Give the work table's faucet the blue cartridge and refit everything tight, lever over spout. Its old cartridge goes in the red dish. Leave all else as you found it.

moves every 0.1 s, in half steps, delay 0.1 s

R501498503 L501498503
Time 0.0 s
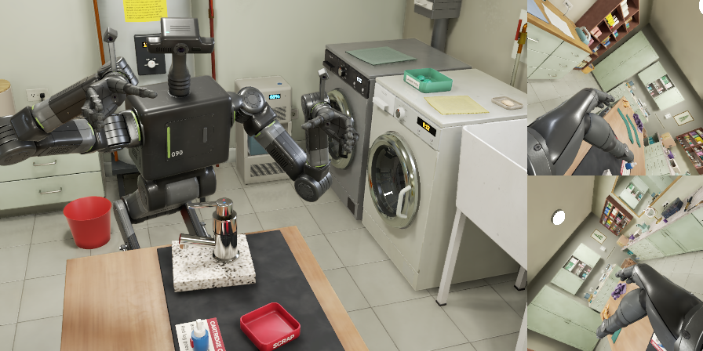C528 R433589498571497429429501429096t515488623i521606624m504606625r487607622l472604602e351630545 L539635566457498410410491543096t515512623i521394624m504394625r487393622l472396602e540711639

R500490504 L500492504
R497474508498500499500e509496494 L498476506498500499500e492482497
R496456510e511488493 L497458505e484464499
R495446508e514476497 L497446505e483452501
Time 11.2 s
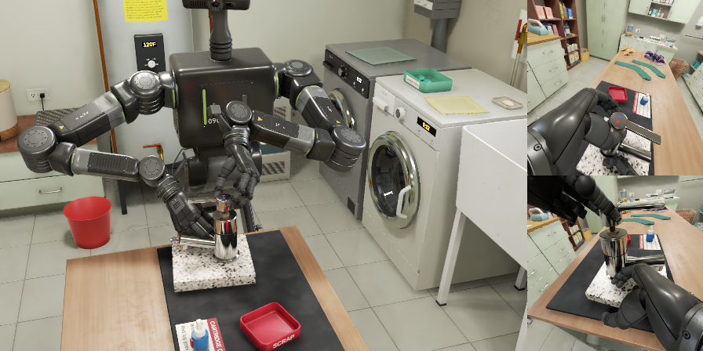C528 R468694544567574509517497402058t515510624i524583626m509583625r490540567l479539560e355651575 L477659525453571447425500566032t515477624i526431625m507430625r490460558l479460553e552653581

Rm494502502 L503480499t507457480i495525491r500499499l500499499
L504488498
Rm493500502
Li495526491m499521491r499499499l500499499
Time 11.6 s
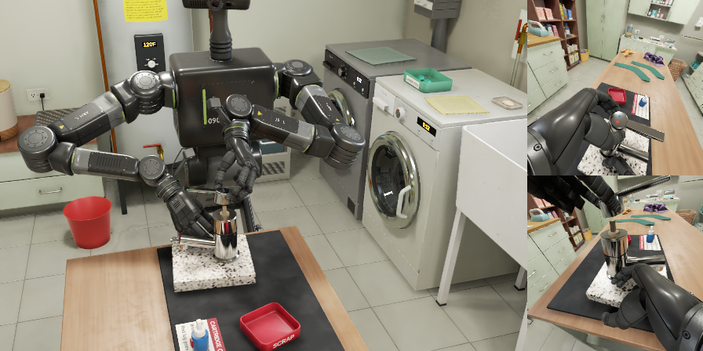C528 R468694544567574509517496402058t515510624i524583626m508584625r490540567l479539560e355651575 L476655526453571447425500566031t514477624i526430625m507431625r490459557l478459551e552651580

Rm494500502
Rm494500501
R499520502
L502500497
Lt508457480r500499500
Rm494499502
hold
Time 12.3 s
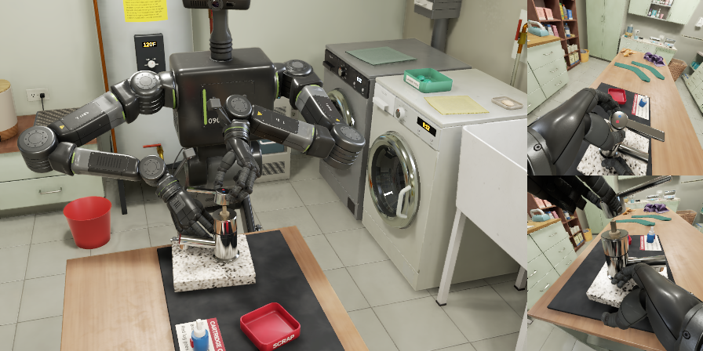C528 R469694544567574509518496402059t515510624i524583626m506584625r490540567l479539560e355651575 L476655525453571447425500566031t515476624i526430626m507431625r490458556l478458551e551651580

hold
R497508501 L508488503501504498500t507463485i495523492m499518493e515474498
R494494501t500497500i500503500m494502501 L515478507502508497500t506469489i495520494m499515495e529456499
R482470498508504503500t500491500i500509500m494508500 L530480516507518493500t505473491i496518495m499512496e547462511
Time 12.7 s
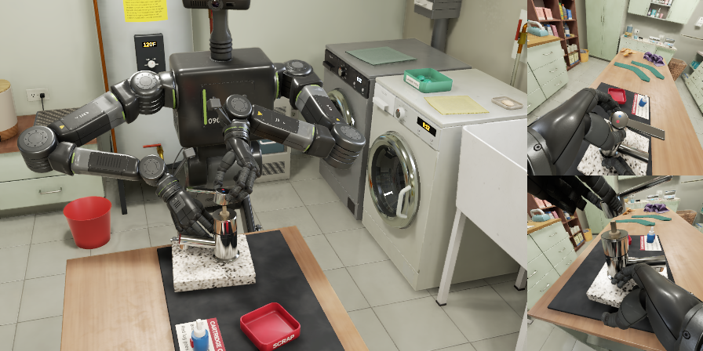C528 R468693544567574510518497402059t515510624i524583626m505584626r490540567l479539560e354650575 L477654526453571448426501567032t517477624i525430626m507431625r490457556l478458551e554647579

R465450495506508502500t500492500m495509500 L542492527511528486500t503475493i498516496m499510497e562478525
R444440491503512499500m502506499 L550496534512532484500t501477493i498515496m500508497e569486534
R429444486501516498500m505501499 L548502537511532483500t500479494e565490536
R436438474500518496500m506499499 L548510537510534485500m500506498e565496543
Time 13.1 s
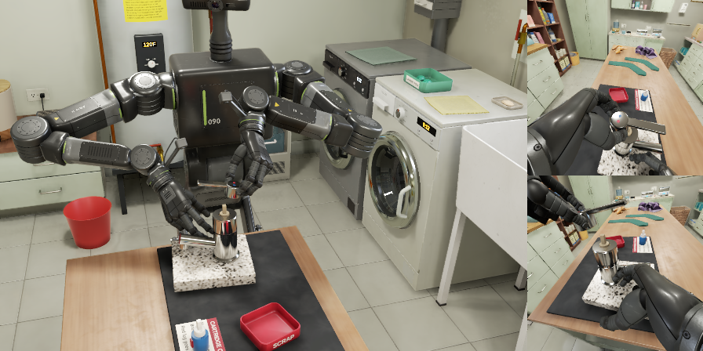C528 R461685543567574508512500401075t515502624i524592626m500593626r490540567l479539560e349643580 L484653530452578461438501578032t519478624i524429626m506432625r490457556l478458551e564644584

R461434464500520496500 L549522535509534486500t500480495i498514496
R505438458499520497500 L552544533509534489500t500481495
R543448458501518498500 L551568532507532493500
R563454457501516498500 L547588530503530495500i499513497m501505498
